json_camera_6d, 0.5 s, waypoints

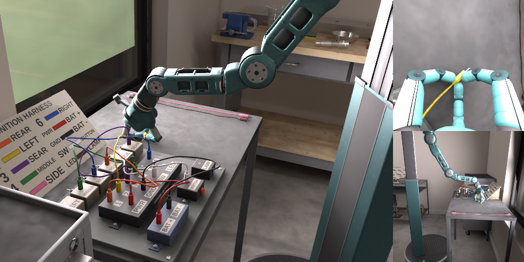R -161 15 1242, 2 53 85, 93 -33 19, 14, tips 0 -15 136, 13 8 136, -13 8 136. Base. Camera 1397, 6 -89 -46
{"arm": {"position": [-0.161, 0.015, 1.242], "rotation": [-0.379, -0.780, 0.499, 0.925, -0.329, 0.189], "gripper": 0.014, "thumb": [0.000, -0.015, 0.136], "index": [0.013, 0.008, 0.136], "middle": [-0.013, 0.008, 0.136]}, "base": [0.000, 0.000, 0.000]}

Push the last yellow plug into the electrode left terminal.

{"arm": {"position": [-0.161, 0.016, 1.243], "rotation": [-0.379, -0.781, 0.496, 0.925, -0.329, 0.188], "gripper": 0.000, "thumb": [0.000, -0.010, 0.134], "index": [0.008, 0.004, 0.133], "middle": [-0.007, 0.004, 0.133]}, "base": [0.000, 0.000, -0.001]}
